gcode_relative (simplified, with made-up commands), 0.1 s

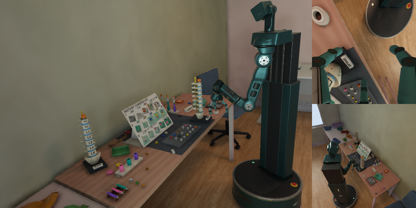R 254 -277 101, 0 0 -100, 48 88 0, 126, tips 0 -68 152, 67 39 153, -59 34 153. Base. Camera 1467 1079 841, -42 -84 -33, -87 48 -12

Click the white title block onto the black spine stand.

G91 G1 X0.0 Y0.0 Z0.0 A0.0 B0.0 C0.0 S124.1
M100 (index) -1.3 -0.8 0.1
